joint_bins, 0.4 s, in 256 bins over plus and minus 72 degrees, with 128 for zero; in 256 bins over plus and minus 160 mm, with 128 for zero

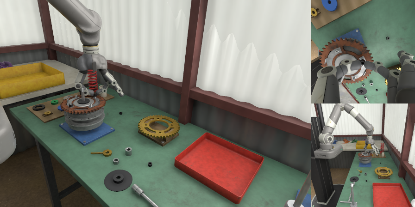R joints -63 29 -48 118 16 53 1, 489 176 890, 0 -1 -100, 95 -31 0, 6, tips 0 -17 158, 30 104 172, 0 13 160, -30 106 171. Torso joints 704. Base. Camera 140 -581 1243, 61 66 -44, 75 -66 5

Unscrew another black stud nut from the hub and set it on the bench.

134 126 128 117 118 139 111 0 128 129 128 128 125 130 128 127 127 128 122 131 129 128 128 128
